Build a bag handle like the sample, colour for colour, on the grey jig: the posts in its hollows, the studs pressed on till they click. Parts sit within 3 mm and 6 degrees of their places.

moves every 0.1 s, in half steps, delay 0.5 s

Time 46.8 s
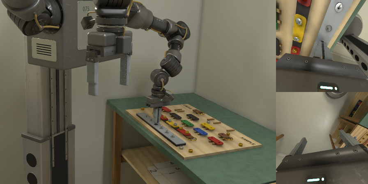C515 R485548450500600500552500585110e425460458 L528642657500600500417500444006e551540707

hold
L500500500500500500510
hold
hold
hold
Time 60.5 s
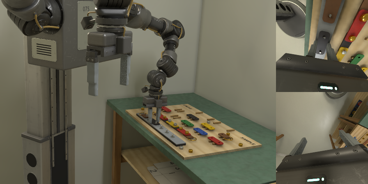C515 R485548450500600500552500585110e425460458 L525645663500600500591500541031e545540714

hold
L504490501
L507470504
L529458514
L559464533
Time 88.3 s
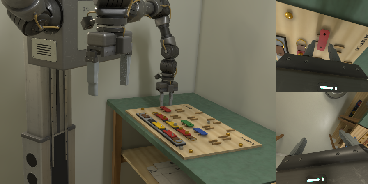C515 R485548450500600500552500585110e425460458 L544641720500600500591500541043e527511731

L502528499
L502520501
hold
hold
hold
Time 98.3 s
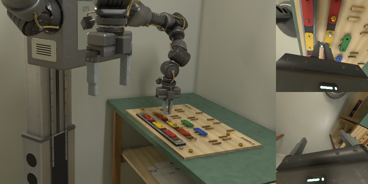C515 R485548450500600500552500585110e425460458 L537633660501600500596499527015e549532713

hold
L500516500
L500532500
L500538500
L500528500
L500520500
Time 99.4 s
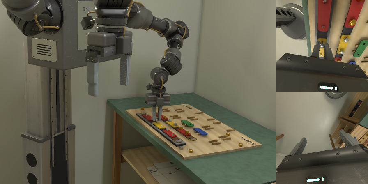C515 R485548450500600500552500585110e425460458 L527641657500600500597500525015e550540708

hold
L500500500500500500510
L500500500500500500509
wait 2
L500488500
L502464499
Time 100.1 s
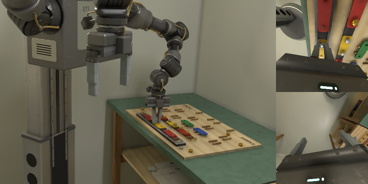C515 R485548450500600500552500585110e425460458 L527643657500600500597500525015e550541708

L524452488
L559456468
L588472452500500500504
L605486444
L607496442
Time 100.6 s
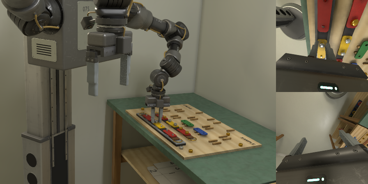C515 R485548450500600500552500585110e425460458 L527642657500600500597500525024e550541708

L605498444e539496442
L605500444
L607500444
L605500444
L605498442
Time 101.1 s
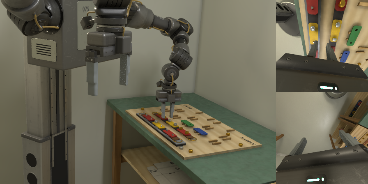C515 R485548450500600500552500585110e425460458 L542634649500600500597500525028e555537703

L607498442
L607500442
L607500442e532496415
L605500444e529496410
L607500444
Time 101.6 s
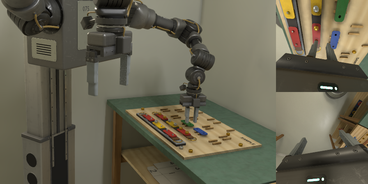C515 R485548450500600500552500585110e425460458 L568634636500600500597501525028e564537690

L605502444
L599514449
L585532455
L560544469
L529548485
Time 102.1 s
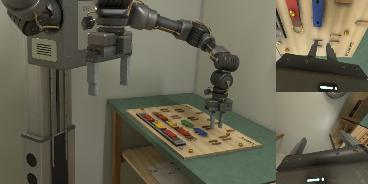C515 R485548450500600500552500585110e425460458 L594634622499600500597501525028e572537671

L509538498
hold
hold
L499502502
hold
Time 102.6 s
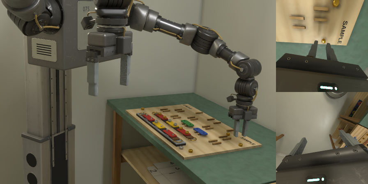C515 R485548450500600500552500585110e425460458 L616638610499600499597501525028e574541643

hold
L498512499
L498524501
L498526501
L500518500
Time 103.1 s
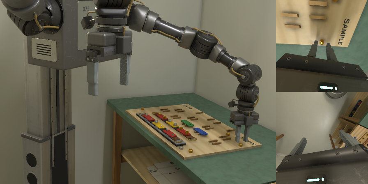C515 R485548451500600500552500585110e425460458 L617643610500600500597500525028e572544639

hold
L500504500
hold
L500500500502502501472
hold
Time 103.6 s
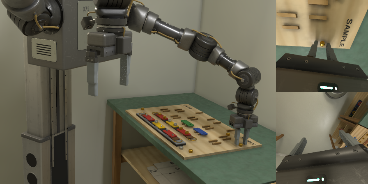C515 R485548450500600500552500585110e425460458 L617647610500600500597500525028e571547637

L500498500500500500500
hold
L499486502
L499462502
L487438503
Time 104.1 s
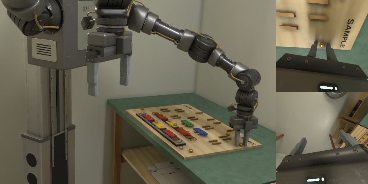C515 R485548450500600500552500585110e425460458 L617648610500600500597500524024e571548635

L464426511
L432436521e511458611
L405460530e501474610
L387484535e491490601
L378496537
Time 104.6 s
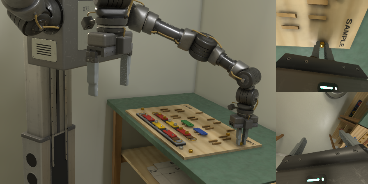C515 R485548450500600500552500585110e425460458 L617645610500600500597500524016e572545638

L378500535
L379502533
L378502535
L378502537
L380500537
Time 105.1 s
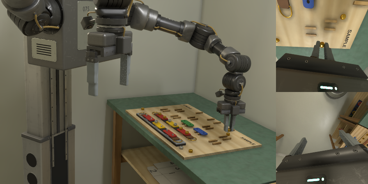C515 R485548450500600500552500585110e425460458 L600633615501600500597499524016e573538662

L378502535e485508531
L383502534
L390504532
L405506528e496510501
L430510520e502506494
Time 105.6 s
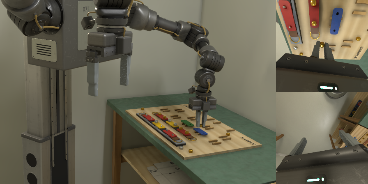C515 R485548450500600500552500585110e425460458 L571633623501600500597499524016e568540678

L459508512
L482506503
L496502501
hold
hold
